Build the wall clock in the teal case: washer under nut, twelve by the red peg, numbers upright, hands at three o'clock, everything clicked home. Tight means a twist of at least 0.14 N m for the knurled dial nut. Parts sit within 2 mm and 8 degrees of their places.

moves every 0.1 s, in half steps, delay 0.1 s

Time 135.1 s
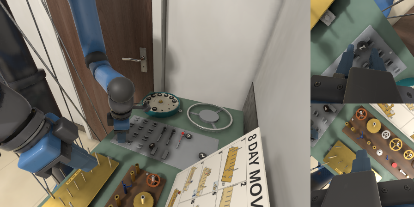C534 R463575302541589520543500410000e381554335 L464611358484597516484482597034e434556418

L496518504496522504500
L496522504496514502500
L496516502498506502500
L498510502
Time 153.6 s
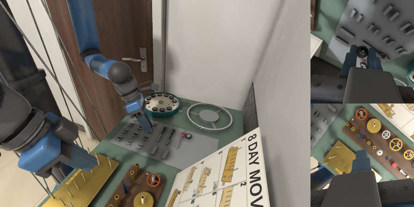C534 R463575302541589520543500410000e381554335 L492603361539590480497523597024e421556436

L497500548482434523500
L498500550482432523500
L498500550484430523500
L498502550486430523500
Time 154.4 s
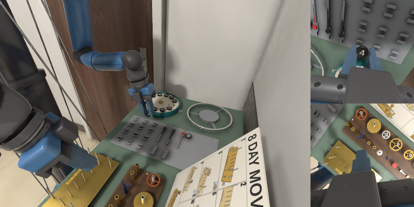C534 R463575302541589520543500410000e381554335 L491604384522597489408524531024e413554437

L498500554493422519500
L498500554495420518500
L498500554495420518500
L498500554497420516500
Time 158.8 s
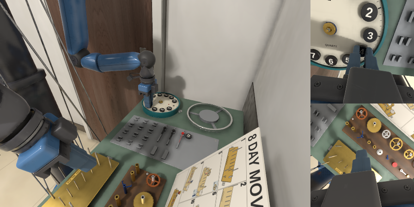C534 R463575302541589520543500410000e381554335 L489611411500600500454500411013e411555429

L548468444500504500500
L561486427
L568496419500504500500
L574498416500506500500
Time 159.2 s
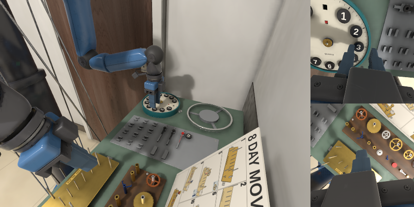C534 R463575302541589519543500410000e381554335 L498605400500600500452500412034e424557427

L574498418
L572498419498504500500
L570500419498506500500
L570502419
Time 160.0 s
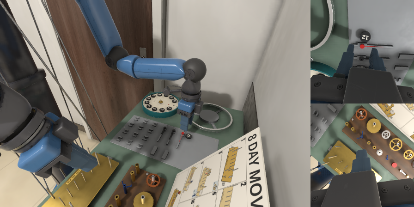C534 R463575302541589520543500410000e381554335 L529607365500600501446500416034e461549406

hold
hold
hold
L500514500
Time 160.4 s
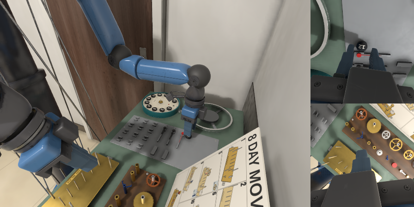C534 R463575302541589520543500410000e381554335 L531610363500600500446500416034e463548404

L500528500500502500500
L500528502
L498520502
L498514500
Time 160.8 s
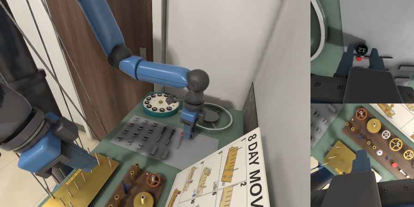C534 R463575302541589520543500410000e381554335 L531614363500600500445500416034e463548404

L498510500
hold
hold
L502500500500500500466
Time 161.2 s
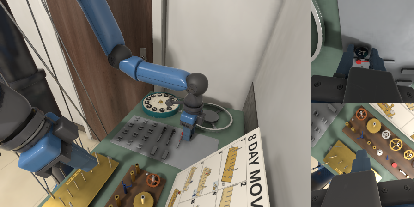C534 R463575302541589520543500410000e381554335 L531617363500600500445500416034e463548404

hold
hold
hold
hold
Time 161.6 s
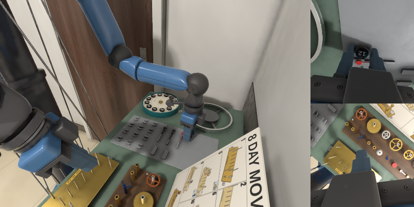C534 R463575302541589520543500410000e381554335 L531617363500600500445500416029e463548404

hold
hold
hold
L498480500
L498460502500494500500
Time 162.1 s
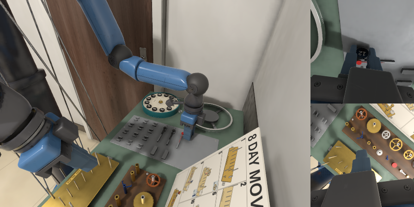C534 R463575302541589520543500410000e381554335 L531616363500600500445500416024e463548404

L497454512500470500500
L494456527498444500500
L492464535498428500500
L491476541500420500500
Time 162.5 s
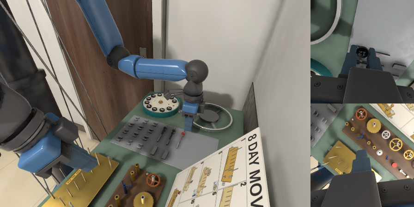C534 R463575302541589520543500410000e381554335 L530606367500600499473499404023e461549407

L491488543500420500500
L491494543500420500500
L489498545500418500500
L491500545498418500500
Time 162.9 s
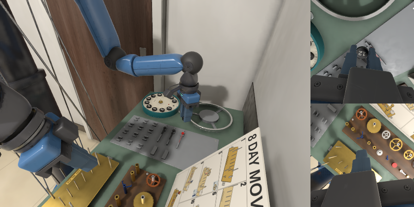C534 R463575302541589520543500410000e381554335 L528604377501600499534499406023e456552411

L491500545498418500500
L489500545500420500500
L489500545500420500500
L489500545498420500500
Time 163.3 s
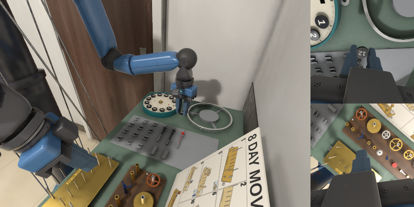C534 R463575302541589520543500410000e381554335 L526604387502600499583498445023e451554416

L491500545498420500500
L491500545498420500500
L491500543498420500500
L489500545498418500500
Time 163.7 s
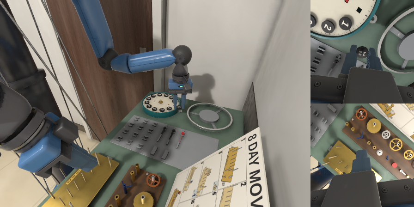C534 R463575302541589520543500410000e381554335 L524604397503600498600498504023e447555419

L491500545498420500500
L491500543498420500500
L491500541498420500500
L491504539498424500500
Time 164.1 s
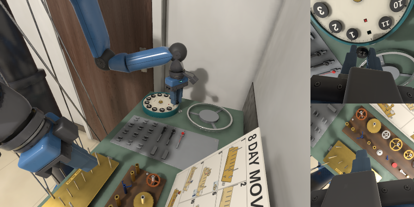C534 R463575302541589520543500410000e381554335 L522604407504600498578499562023e442556422

L494504530498438500500
L496504522498454500500
L497502512500476500500
hold
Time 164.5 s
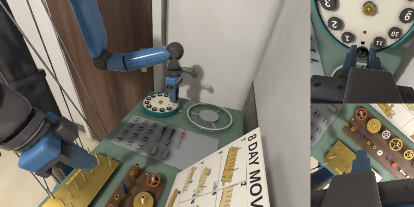C534 R463575302541589520543500410000e381554335 L520605413504600498546500589023e439556423

hold
L500522500500498502500
L500542500500498504500
L500532500
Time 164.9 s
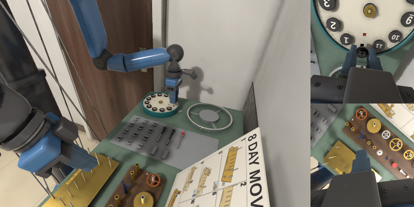C534 R463575302541589520543500410000e381554335 L520608413503600498544500590023e439556423

L500514500500500500510
L498506500500500500506
hold
hold
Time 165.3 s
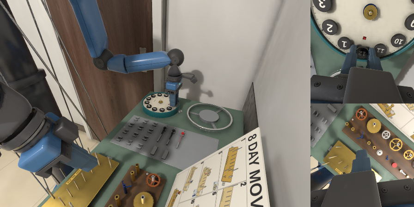C534 R463575302541589520543500410000e381554335 L520611413503600498544500590026e440556423

hold
hold
hold
hold
L500494500502500504500
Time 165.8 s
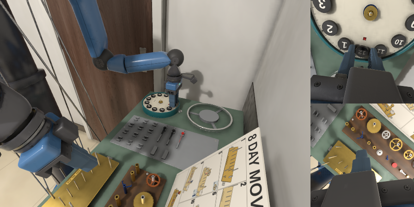C534 R463575302541589520543500410000e381554335 L520612413503600498544500590029e439556423

L502490500502500506483
L502492500502500504500
L500498500
hold
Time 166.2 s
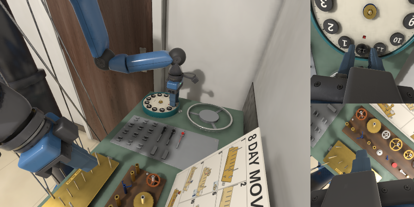C534 R463575302541589520543500410000e381554335 L521610413500600500544500590029e441556423

hold
hold
L500500500
L500508500
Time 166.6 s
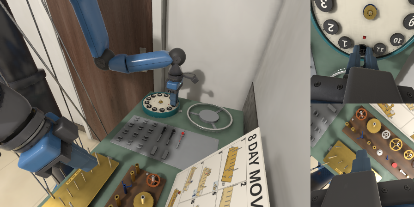C534 R463575302541589520543500410000e381554335 L520610413500600500544500590012e441556423

L500516500
L500522500
L500528500
L500530500
